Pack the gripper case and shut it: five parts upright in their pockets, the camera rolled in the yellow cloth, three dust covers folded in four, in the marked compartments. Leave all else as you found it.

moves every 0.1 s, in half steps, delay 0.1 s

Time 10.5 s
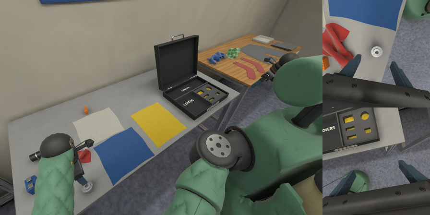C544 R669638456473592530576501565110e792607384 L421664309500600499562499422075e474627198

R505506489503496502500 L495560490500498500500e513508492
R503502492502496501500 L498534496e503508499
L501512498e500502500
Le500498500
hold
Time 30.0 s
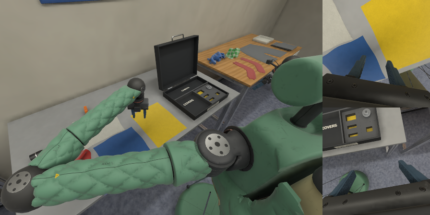C544 R670639454471591531574500568110e795610378 L470661389500600501600500504049e417615272

L427498414499486502500e543526382
L428498413500486500500e549524384
L429500408500484500500e556518388
L432498410499484502500e557518398
L432498410499484502500e561516403
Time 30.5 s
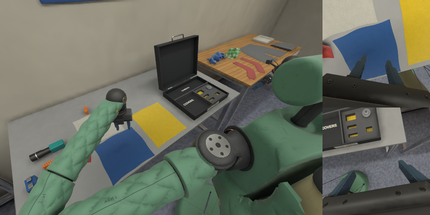C544 R670639454471591531574500568110e795610378 L451661367500600501599500517049e432621240

L434500411500486500500e563514410
L433500409500486500500e566514414
L437500409499486502500e564514424
L439500407499486502500e565514430
L437500409500486500500e563508436
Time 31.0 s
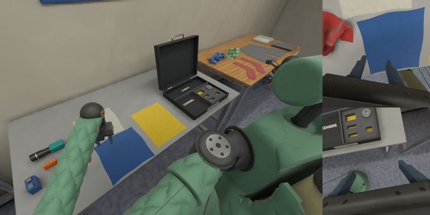C544 R670639454471591531574500568110e795610378 L434662346500600500596500529049e446625221

L439500407500484500500e563504441
L438500405499484502500e561506447
L440500406499486502500e558504452
L439500407500486500500e552504460
L437500406500486500500e549506465
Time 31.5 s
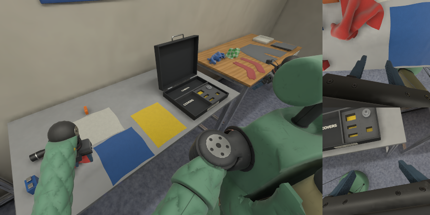C544 R670639454471591531574500568110e794610379 L416662319500600500591500542049e466627203

L437500406499486502500e543500471
L438502405499486502497
L440500406499486502500e537458472
L438500405500484500500e532446476
L439500407500484500500e525472483
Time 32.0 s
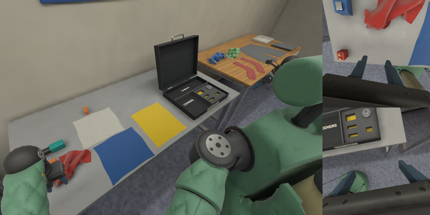C544 R669639454471591531574500568110e794609379 L399663294500600500584500554046e477621195

L437502406499486502500e524494485
L439510410499486502500e519504489
L445524416499486502500e514508493
L461542439499490502500
L480554468
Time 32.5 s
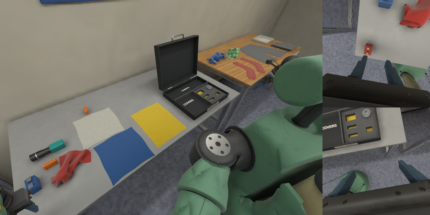C544 R669639454471591531574500568110e794609379 L384667272500600500576500564046e481622193

L493548488
L499530497e503514499
L502512501
L502502501
L503498499
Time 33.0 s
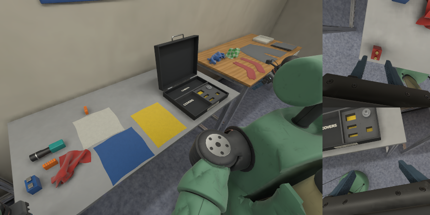C544 R669639454471591531574500568110e794609379 L382676269500600500576500565046e482624193

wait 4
L502498501
hold
hold
hold
L503504499
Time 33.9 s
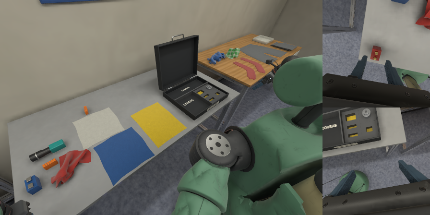C544 R669639454471591531574500568110e794609379 L382676270500600499576501565046e482624193

L501512498
L501526498
L498538499503500499500e498518503
L498544499e502522501
L499542497e502518501
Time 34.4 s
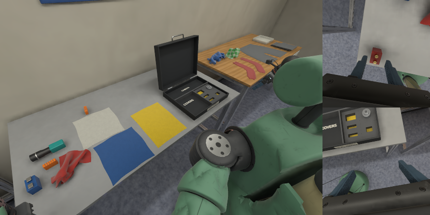C544 R670639454471591531574500568110e794609379 L382683270500600500576500565046e482626193

L501530498e498512503
L501518498e499508502
L501508498e499506502
L501500498
hold
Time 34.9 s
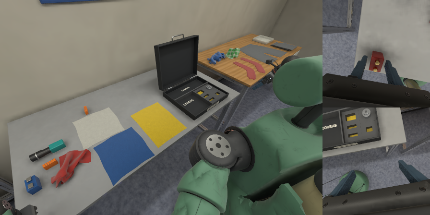C544 R669639454471591531574500568110e794609379 L382690269500600501576500565046e482629193

hold
L503496499500498500494
hold
L501498498500500500500
L501498498500500500494
hold
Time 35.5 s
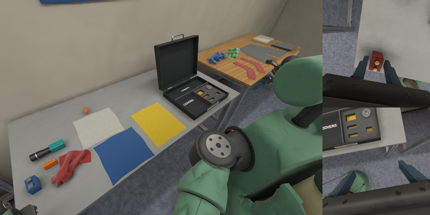C544 R669639454471591531574500568110e794609379 L382690269500600500576500565034e482629193

L500496500500500500494
hold
L501498498500500500494
hold
L503498499500500500494
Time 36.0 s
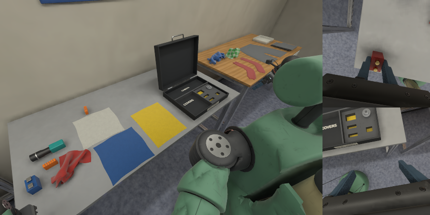C544 R669639454471591531574500568110e794609379 L382689269500600500576500565027e481629193

hold
hold
L501498498
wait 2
L501476498
L504448501e502486497
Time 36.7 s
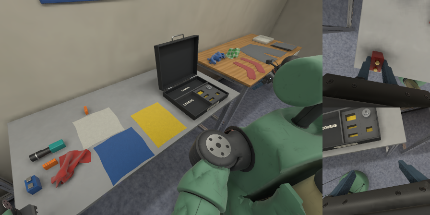C544 R669639454471591531574500568110e794609379 L382689270500600500576500565027e481629193

L513422513500502500500e498482499
L526410529500504500500e499474497
L548426555500510500500e494476501
L565458573500516500500e493486503
L571480585501518498500e490496505
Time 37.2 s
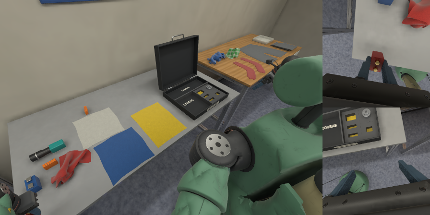C544 R670639454471591531574500568110e794609379 L389671278500600500579500561027e481624193

L573490586501518498500e485500509
L575494590501518498500e481504511
L577494591500518500500e473502516
L576494588500518500500e469500518
L576496588501518498500e463502524
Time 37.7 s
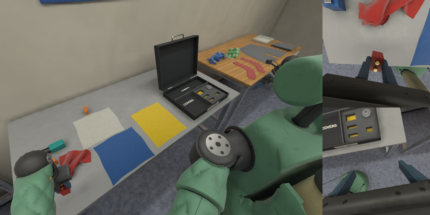C544 R669639454471591531574500568110e794610379 L410670304500600500589500546027e475623197

L576492588501516498500e457500529
L577494591501516498500e450498532
L576494588503518499500e447498542
L575494587501518498500e441498543
L575494587500518500500e432494556
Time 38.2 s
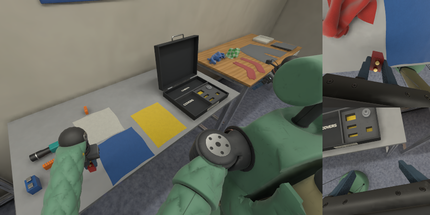C544 R669639454471591531574500568110e794609379 L430668327500600500595500532027e462622206

L576496588500518500500e428496563
L575494587501516498500e428496567
L579494587501518498500e423494579
L577494586502518501500e422492587
L579494585502518501500e422492595
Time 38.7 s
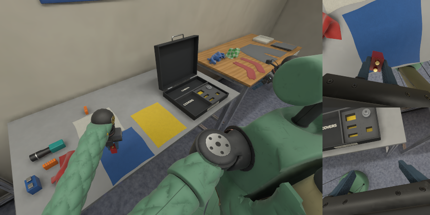C544 R669639454471591531574500568110e794609379 L448668348500600500598500518027e447621220

L581494584501518498500e421490606
L581496581501516498500e425486616
L576496578501516498500e430484622
L545496548500510500500
L517494518
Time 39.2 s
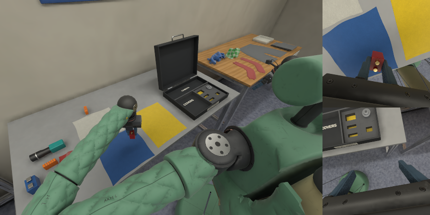C544 R669639455471591531573500568110e794610379 L468668370500600500600500503027e425618251

L504496498501500498500
hold
L499498497
hold
hold
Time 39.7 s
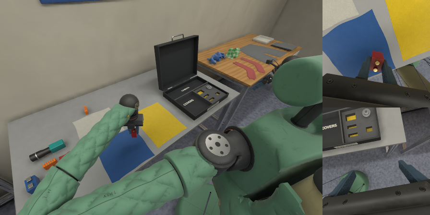C544 R670639454471591531574500568110e795610378 L468667370501600500600499502027e425618252

hold
L499498497
hold
hold
hold
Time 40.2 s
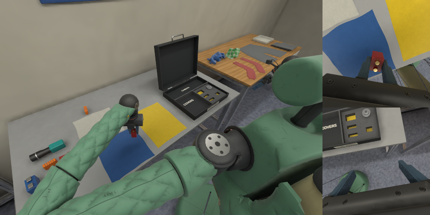C544 R670639454471591531574500568110e795610378 L468668370501600500600499503027e425618252

L500508500
L501518498
L501514498
hold
hold
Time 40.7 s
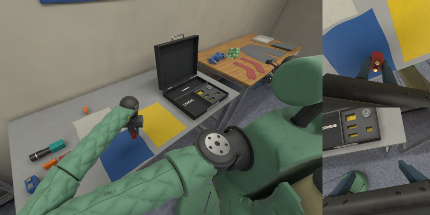C544 R670639454471591531574500568110e795610378 L468671370501600500600499503027e425617252

hold
hold
hold
L502496497
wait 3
L507496512500502500500
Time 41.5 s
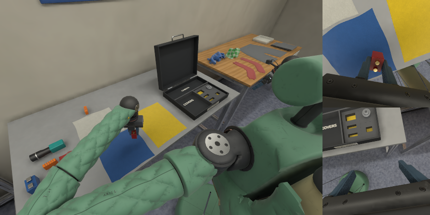C544 R670639454471591531574500568110e795610378 L468670370501600500600499503027e425617252

L515494529500504500500
L528492556499510502500
L540490578499512502500
L550488592500514500500
L557488592502516501500
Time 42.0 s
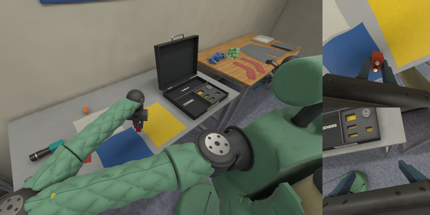C544 R670639454471591531574500568110e795610378 L474669384500600499600500496027e419615268

L563488591502516501500
L568490587502516501500e480486652
L571490585500516500500e488482650
L573492579500514500500e497480648
L580494576500514500500
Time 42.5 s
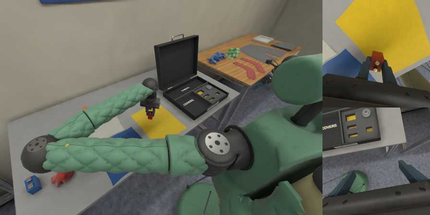C544 R669639454471591531574500568110e795609378 L491667407500600499598500481027e412612306

L580494571503514499500
L586496566503514499500
L588496562501514498500e529488638
L592496560500514500500e535486640
L593498556500514500500e539488630
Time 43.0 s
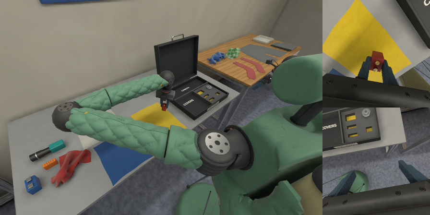C544 R670639454471591531574500568110e795610378 L516667427499600499595500468027e417607350

L592500553501514498500
L595500552501514498500
L592498553500512500500
L594498554502512501500e567496620
L594498554503514499500e569492610
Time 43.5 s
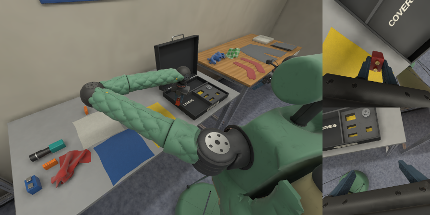C544 R670639454471591531574500568110e795610378 L541668442499600499590501457027e432606381

L592498553501514498500e574494603
Re496496509 L592498553501514498500
L594496554501514498500
L592498553501512498500
L592502553501512498500
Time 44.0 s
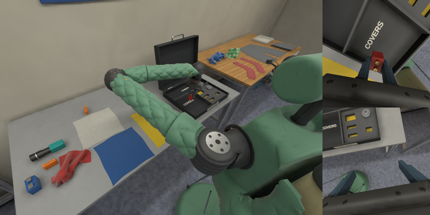C544 R670639454471591531574500568110e795609378 L564668455500600499584500447027e447604402

L594498554503514499500
L594498554502514501500
L592498553500514500500
L594498554501514498500
L592498553501512498500e597506561
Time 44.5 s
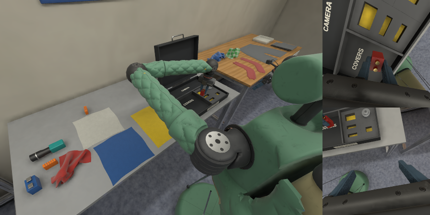C544 R670639454471591531574500568110e795610378 L591668472499600499577500436027e474606425

L594498554501512498500e599504557
L594498554503514499500e604502553
L589500553503514499500
L592500553503514499500
L588500552501512498500
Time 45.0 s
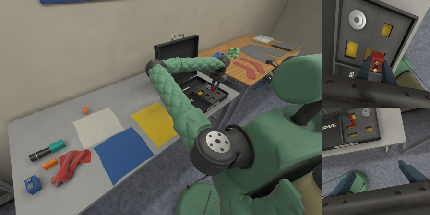C544 R670639454471591531574500568110e795610378 L616669486500600500568500427027e500606438

L573518542501510498500
L550536530502508501500
L523546515
L507544504
L498534499501500498500
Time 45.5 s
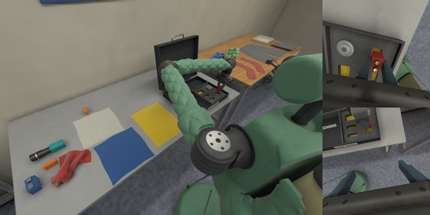C544 R670639454471591531574500568110e794609379 L628677493499600500564501423027e513610442

L498520499
hold
L499500497
hold
hold
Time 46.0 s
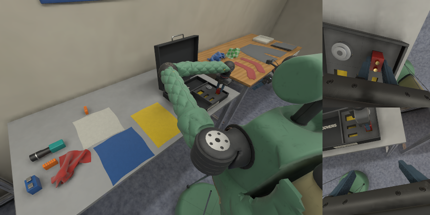C544 R670639454471591531574500568110e795610378 L629681494500600500564500423027e513613442

hold
hold
L495496497
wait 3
L498498496
L498502496
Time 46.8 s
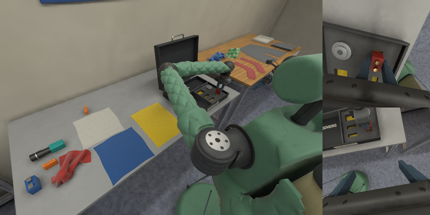C544 R670639454471591531574500568110e795610378 L628681493500600500564500423027e513613442

L498506496
L499510497
L499512497
L499512497
L499512497
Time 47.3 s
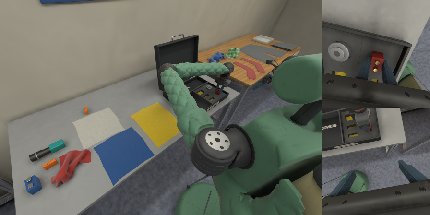C544 R670639454471591531574500568110e795610378 L628685493499600500564500423027e513615442

L498510499
L498506499
L499502497
hold
hold
L498500496500500500510
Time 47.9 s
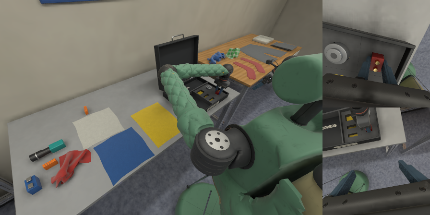C544 R670639454471591531574500568110e795610378 L628687493500600500564501423027e513616442

hold
hold
L498496499
hold
hold
hold
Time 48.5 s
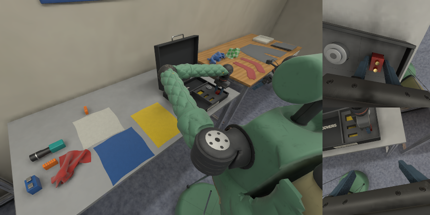C544 R670639454471591531574500568110e795610378 L628687493499600500564501423037e513616442

L499474497
L498446496
L487418491
L472406481
L445424467
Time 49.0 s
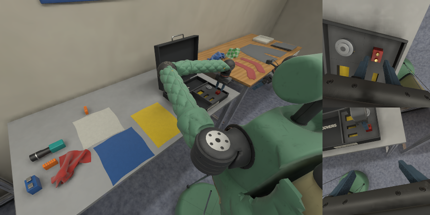C544 R670639454471591531574500568110e795610378 L626676492499600500564501423037e511611442

L420454455
L402478446
L400488442
L400496442e409502457
L400496442e407502452
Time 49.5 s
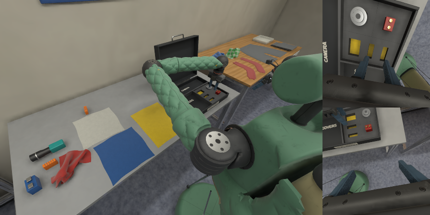C544 R670639454471591531573500568110e795610378 L605667480500600501564501423037e490605434

L398496441e406502446
L400496442e415500444
L398496441
L400498442
L400496442
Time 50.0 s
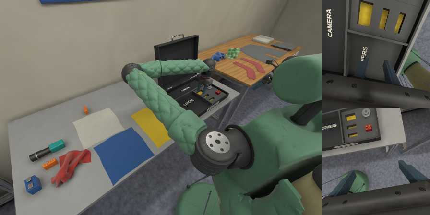C544 R670639454471591531573500568110e795610378 L576666464500600501564501423037e460604414

L400496442
L400496442e419506419
L401496443e426502416
L400496442e429504411
Re496504509 L400498442e431508405
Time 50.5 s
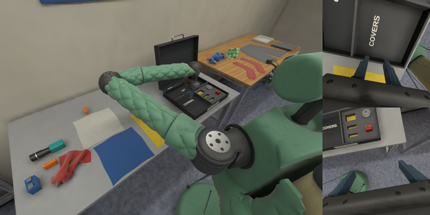C544 R670640454471591531574500568110e795609378 L549666449500600501564501423037e438605390

L400494444e437506402
L398498441e440508394
L400492442e442506388
L398496441e450510386
L401496443e455508385
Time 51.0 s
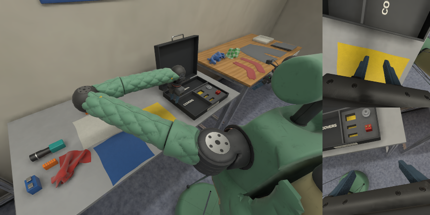C544 R670639454471591531574500568110e795610378 L523665435500600501564501423037e421606360

L400498442
L402498441
L402496441
L401496440
L402498441
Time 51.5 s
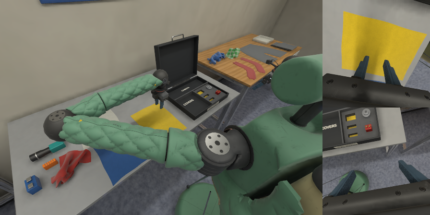C544 R670639454471591531574500568110e795610378 L497664419500600501564501423037e412610326

L401498440
L403498439
L405496441
L403498439
L403498439
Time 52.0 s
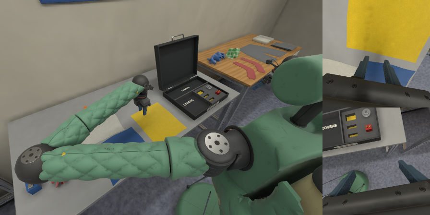C544 R670639454471591531574500568110e795610378 L471664404500600501564501423037e413613292

L405498441500498500500
Re497496508 L406498439e523512405
L403498437e527514408
L406498439499498502500e526512419
L406500439e527510425
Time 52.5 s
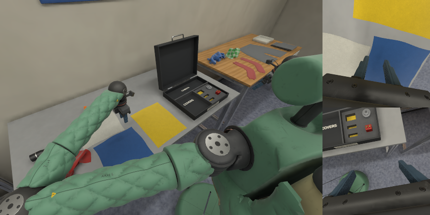C544 R669639454471591531574500568110e795610378 L446665388500600500565500424037e420616265

L406498439e529512430
L406498439e529512438
L406500436
L407500437500498500500
L407498437e525502454
